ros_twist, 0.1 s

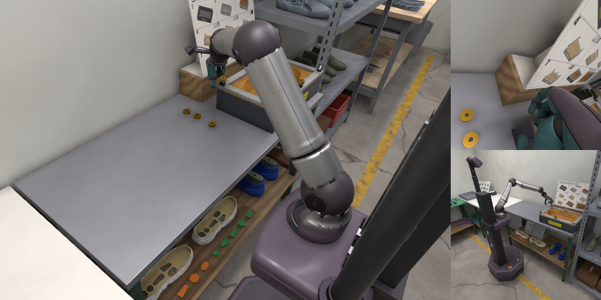R 630 -315 950, 0 0 -100, 70 -71 0, 24, tips 16 20 106, 16 74 108, 6 44 74, -10 40 66, -21 39 59. Base. Camera -1 533 1509, 41 -65 -64, -81 -58 7

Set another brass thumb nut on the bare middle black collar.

twist: {linear: {x: 0.132, y: 0.130, z: -0.124}, angular: {x: 0.00, y: 0.00, z: 0.00}}
gripper: {position: 0.024}
thumb: {thumb_x: 0.000, thumb_y: 0.000, thumb_z: 0.000}
index: {index_x: 0.000, index_y: 0.000, index_z: 0.000}
middle: {middle_x: 0.000, middle_y: 0.000, middle_z: 0.000}
ring: {ring_x: 0.000, ring_y: 0.000, ring_z: 0.000}
little: {little_x: 0.000, little_y: 0.000, little_z: 0.000}
cmd_vel: {linear: {x: 0.000, y: 0.000}, angular: {z: 0.00}}
